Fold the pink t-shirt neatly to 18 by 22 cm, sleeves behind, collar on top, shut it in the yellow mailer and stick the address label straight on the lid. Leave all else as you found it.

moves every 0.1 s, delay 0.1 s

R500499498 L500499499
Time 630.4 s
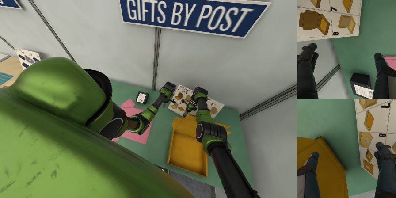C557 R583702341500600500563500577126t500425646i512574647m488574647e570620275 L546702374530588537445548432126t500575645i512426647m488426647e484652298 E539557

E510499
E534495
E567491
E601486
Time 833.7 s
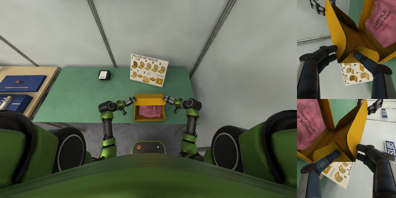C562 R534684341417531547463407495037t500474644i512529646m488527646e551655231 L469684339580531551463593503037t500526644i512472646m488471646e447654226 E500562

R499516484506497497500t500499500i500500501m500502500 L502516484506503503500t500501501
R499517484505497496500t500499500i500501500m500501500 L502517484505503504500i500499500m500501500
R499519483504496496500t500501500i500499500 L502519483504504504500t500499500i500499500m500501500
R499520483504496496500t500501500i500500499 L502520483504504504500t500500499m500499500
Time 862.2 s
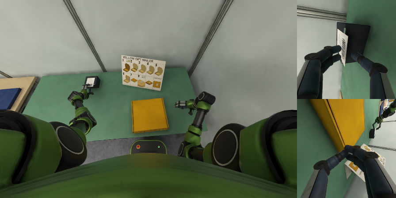C562 R557686329420557519444418513000t500496644i512504646m488505646e555656244 L351706390491531595503595469023t500519645i512480646m488480647e408639283 E500562

L501499505
hold
hold
Lm500501500
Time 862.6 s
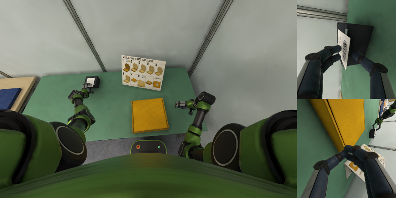C562 R557686328420557519444418513000t500496644i512504646m488505646e555656243 L351706393491531595503595469024t500521646i512480647m488480647e407637285 E500562

Lt500496499i500504499m500504499
Lt500497500i500503500m500503500
Lt500495499i500504499m500504499
Lt500498500i500502500m500503500
Lt500498500
Lt500494498i500505499m500505499
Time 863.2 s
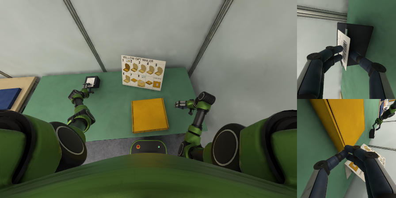C562 R557686328420557519444418513000t500496644i512504646m488505646e555656244 L351706393491531595503595469015t500516645i512484646m488485646e407637285 E500562

Lt500499500i500501500m500501500
Lt500495499i500504499m500504499
Lt500502501i500499500m500499500
Lt500497499i500503499m500503499
Lt500492497i500507498m500507498
Lt500488495i500510497m500510497
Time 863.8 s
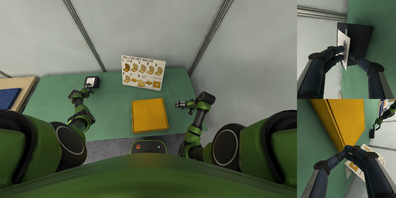C562 R557686328420557519444418513000t500496644i512504646m488505646e555656244 L351706393491531595503595469009t500513644i512487646m488488646e407637285 E500562

Lm500509497
Lt500493497i500508497m500509497
Li500507498
hold
Li500507497
Lt500493497i500508497m500509497
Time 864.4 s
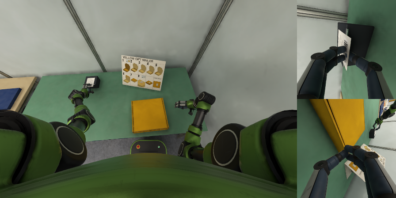C562 R557686329420557519444418513000t500496644i512504646m488505646e555656244 L350705393491531595503595470000t500506642i512491645m488491645e407637285 E500562

hold
Lm500509496
Lt500492497
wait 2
L501499498
L501499496
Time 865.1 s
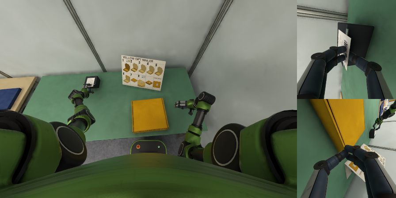C562 R557686329420557519444418513000t500496644i512504646m488505646e555656244 L350705393491531595503595470000t500506643i512491645m488491645e407637285 E500562

L501498494
L501497491t500492496i500509496m500510496
L502496488
L502496486
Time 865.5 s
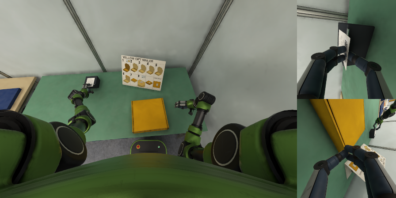C562 R557686328420557519444418513000t500496644i512504646m488505646e555656243 L350705392491531595503595470000t500506643i512492645m488492645e407638284 E500562

R501499498 L503496484
L502494486i500509497m500510496
L502494489
L501496491500501500500
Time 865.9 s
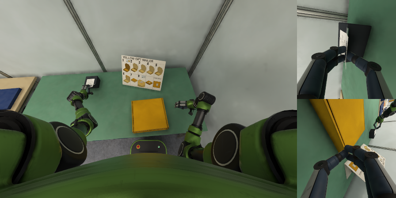C562 R557686329420557519444418513000t500496644i512504646m488505646e555656244 L351703388491531595503595469000t500505642i512492645m488493646e410641281 E500562

L501496493i500509496
L501497494
L501497495t500497500i500505498m500506498
Lt500497499
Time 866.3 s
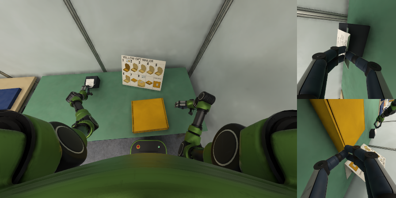C562 R557686329420557519444418513000t500496644i512504646m488505646e555656244 L351703386492531595503595469000t500505642i512493645m488493646e411643278 E500562

hold
Lm500506497
hold
hold
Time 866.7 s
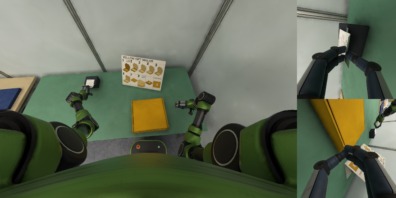C562 R557686329420557519444418513000t500496644i512504646m488505646e555656244 L351703386492531595503595469000t500506643i512493645m488493646e411643278 E500562

L501498499
L501496499
L500494497
L500492496
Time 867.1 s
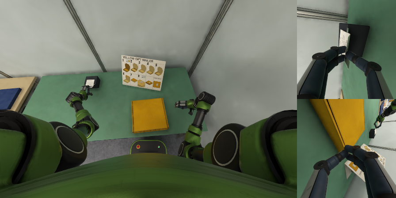C562 R557686329420557519444418513000t500496644i512504646m488505646e555656244 L351702386492531595503595469000t500506643i512493645m488493646e411643277 E500562

L500489494
L501485492t500495498
L503482491
L504479489
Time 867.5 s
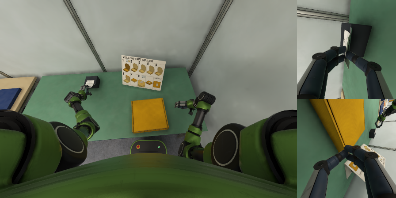C562 R557686329420557519444418513000t500496644i512504646m488505646e555656244 L351699384492531595503595469000t500506643i512493645m488493646e412644276 E500562

L505477488
L505475486
L508473484
L510471483
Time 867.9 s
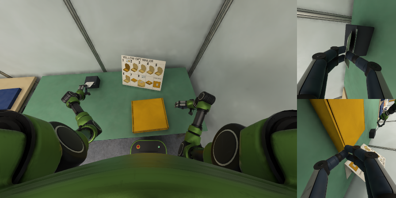C562 R557686329420557519444418513000t500496644i512504646m488505646e555656244 L352692381492531595503595469000t500506643i512493645m488493646e415647272 E500562

L514469481
L517469479t500493498i500507497m500508497
L520471478t500492497i500508497
L522475477t500491496i500509496m500510496
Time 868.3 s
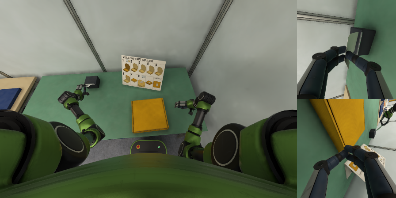C562 R557686329420557519444418513000t500496644i512504646m488505646e555656244 L356683375492531595503595469000t500505643i512493645m488493646e420650267 E500562

L526480476
L529485475500500500500t500491496i500509496m500511495
L535488473
L540490472499500500500
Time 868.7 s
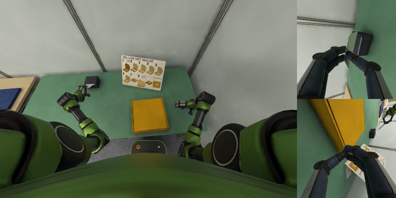C562 R557686329420557519444418513000t500496644i512504646m488505646e555656244 L364677368492531595503595469000t500505643i512493645m488493646e427653260 E500562

L547491469
L553492467
L559493465499500500500
L563494464
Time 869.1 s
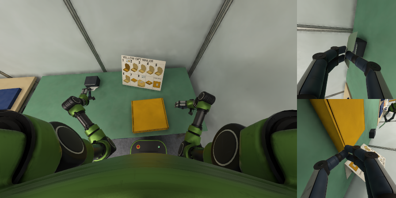C562 R557686329420557519444418513000t500496644i512504646m488505646e555656244 L378675358491533594503595468000t500505643i512493645m488493646e437656250 E500562

L567494463499501500500
Rt500500499 L569495463499501500500
L570495463
L569496465499500500500
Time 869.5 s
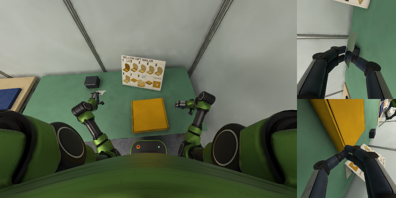C562 R557686329420557519444418513000t500496644i512504646m488505646e555656244 L398673347491534594503594466000t500505643i512493645m488493646e450656234 E500562

L553497473
Rt500501500 L533498483t500493497i500507497m500509496
Lt500491496i500508496m500510495
L504500497500501499500t500495498i500506498m500507497
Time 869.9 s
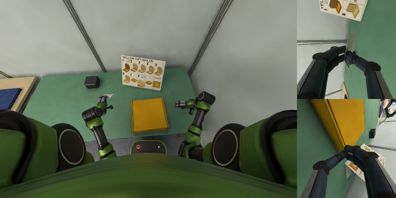C562 R556686329420557519444418513000t500495644i512504646m488505646e555656245 L414672340491535593503594465000t500505643i512493645m488493646e456652218 E500562

hold
hold
hold
L502500501
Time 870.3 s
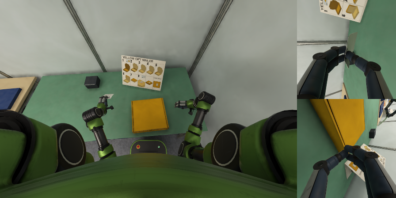C562 R557686329420557519444418513000t500495644i512504646m488505646e555656244 L415673339492535593503594465000t500506643i512493646m488493646e456652217 E500562

R499500499 L504501503
R497500500500499500500 L508503508
R496500500 L513505512499500500500
R494500501500498499500 L520508517498500500500
